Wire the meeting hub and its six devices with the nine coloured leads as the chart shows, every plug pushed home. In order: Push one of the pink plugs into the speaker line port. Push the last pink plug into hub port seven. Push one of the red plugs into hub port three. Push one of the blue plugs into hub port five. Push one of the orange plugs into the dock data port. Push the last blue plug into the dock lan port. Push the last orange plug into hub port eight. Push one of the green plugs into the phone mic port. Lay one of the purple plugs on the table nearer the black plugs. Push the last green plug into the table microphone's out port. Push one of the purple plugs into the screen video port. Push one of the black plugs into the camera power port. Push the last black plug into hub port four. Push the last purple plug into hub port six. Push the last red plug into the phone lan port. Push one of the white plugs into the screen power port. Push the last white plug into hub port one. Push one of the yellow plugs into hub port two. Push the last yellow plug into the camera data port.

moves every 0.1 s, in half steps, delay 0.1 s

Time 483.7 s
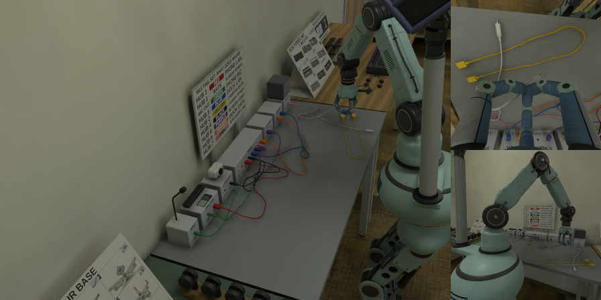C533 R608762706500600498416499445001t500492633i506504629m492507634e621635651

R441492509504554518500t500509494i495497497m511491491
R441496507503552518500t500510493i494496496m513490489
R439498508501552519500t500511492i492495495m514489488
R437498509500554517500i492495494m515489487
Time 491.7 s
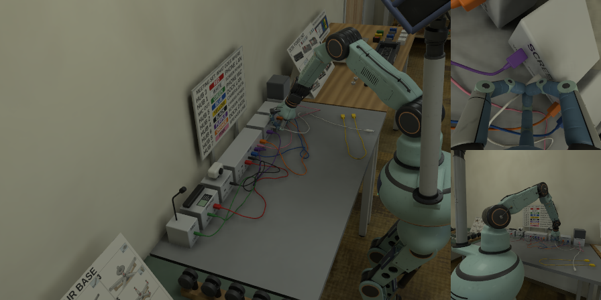C533 R533783720458589518503482598005t500488632i508504630m491506632e593663660

Ri508505504
Rt500499500i508505504m498501501
Ri509505504
R498496501t500496500i514507504m497502500
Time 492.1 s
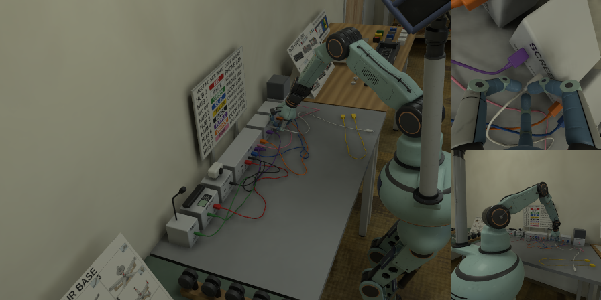C533 R534783719458589518503482598014t500484633i510506631m486508633e593663659

R502490499i515508504
R509480496499502498500i514508503
R521472494i512507503
R538470492500498496500
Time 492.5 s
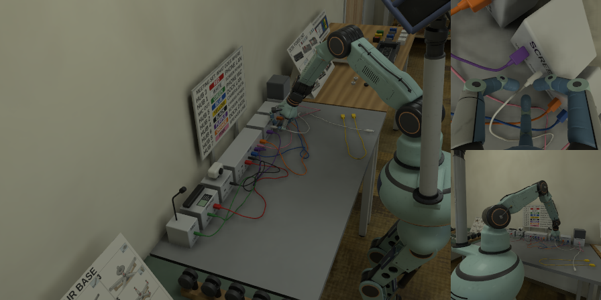C533 R536779719458589518504481598029t500480633i523514634m483510633e595659658

R556476490503486490500i498499500
R565480491508470486500i493496498
R571484495511458483500
R569490496510452481500i495497499
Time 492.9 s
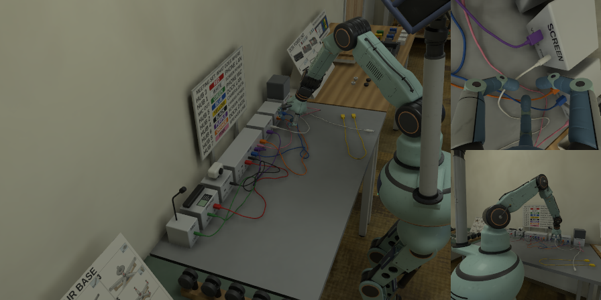C533 R550774717463592516483477596027t500480633i520512633m483510633e601652657

R569494496510448481500
R570496497512444481500
R568498498510444481500
R567500496508444482500
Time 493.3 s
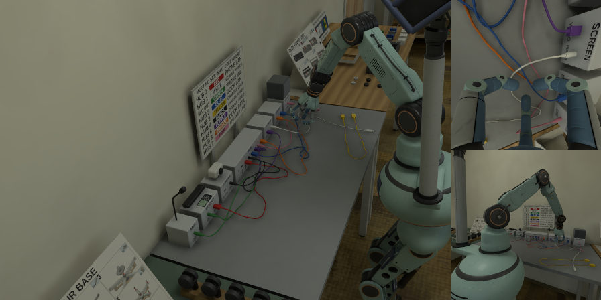C533 R565773716471595510443474578025t500480633i518510633m483510633e607648658

R563500498508444482500
R564500500506444483500
R564502500506444483500
R561504498505444485500
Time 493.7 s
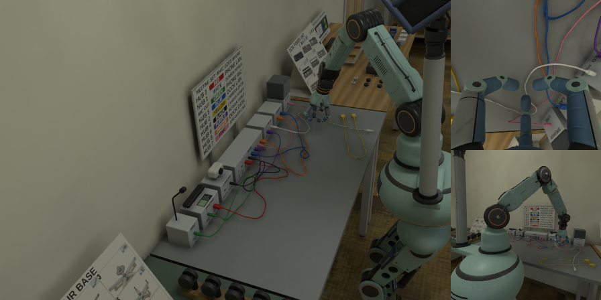C533 R579774715480598505414479546025t500480633i518510633m483510633e611647659

R559504499503442484500
R558504500501442485500
R556504500501444485500
R556506500499444485500
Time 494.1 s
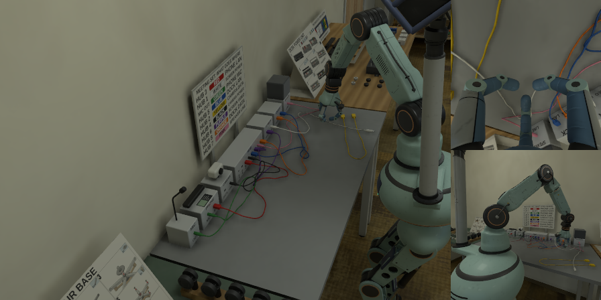C533 R592775715489599500401489504025t500480633i518510633m483510633e615647660

R556506500497442486500
R555506499497442486500
R553506499495444487500
R551506500495442487500
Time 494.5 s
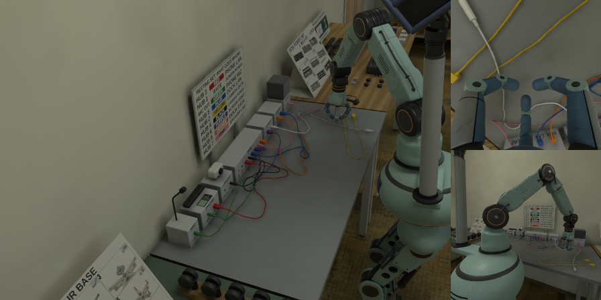C533 R605776715500600496408498462025t500480633i518510633m483510633e618648662

R548508501493442488500
R548508501491442488500
R545510500489444487500
R544510498487444488500
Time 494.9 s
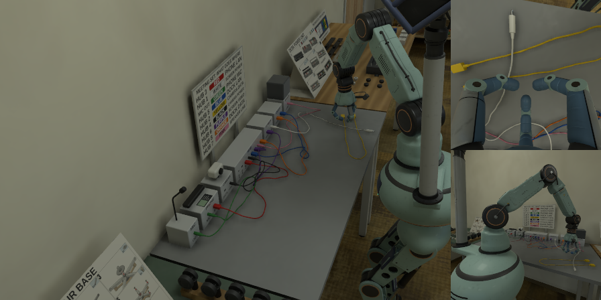C533 R616778715512599492433502426025t500480633i518510633m483510633e619650665

R542510499487444488500
R540512500485442489500
R537514501483444489500
R532512501483448489500
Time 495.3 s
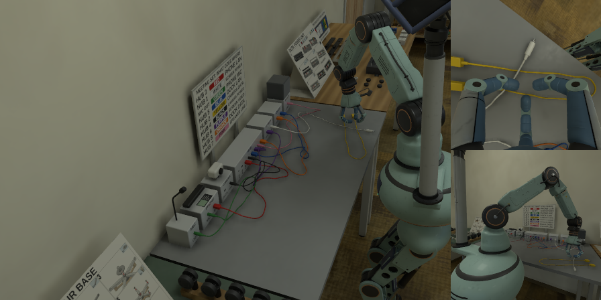C533 R625780715524596488469496405025t500480633i518510633m483510633e620653667

R530514500483450489500
R525514499484456491500
R519514499485464493500
R515516499487472494500
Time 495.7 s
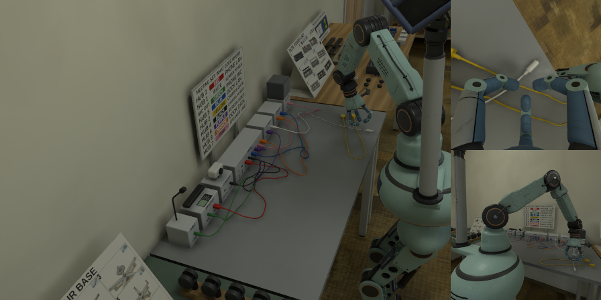C533 R631783715534593486501485401025t500480633i518510633m483510633e619657670

R512518498490480497500
R509516496495488498500
R506512500497494497500
R502506499
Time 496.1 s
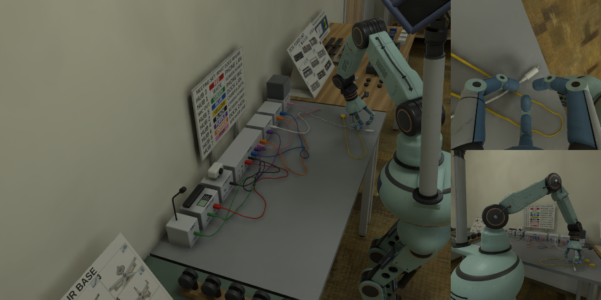C533 R633786714538591485511479403025t500480633i518510633m483510633e618660672

hold
hold
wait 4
R498498501
hold
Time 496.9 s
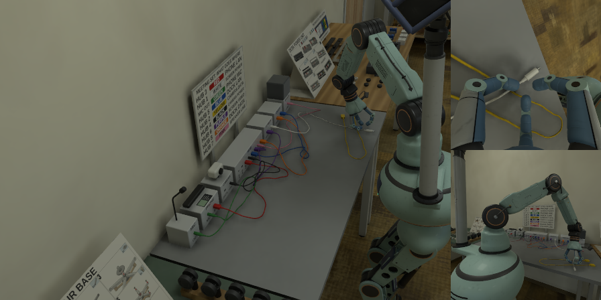C533 R633786714538591485511479403025t500480633i518510633m483510633e618661672

hold
hold
R504504500
R510508498
R515514499501500502500
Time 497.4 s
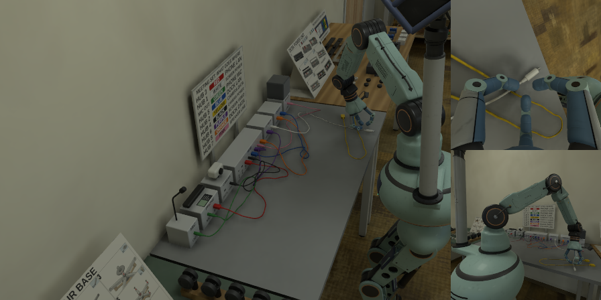C533 R634787714538591485511479403025t500480633i518510633m483510633e619661672

R516518498
R515518499
R510516498
R506514500
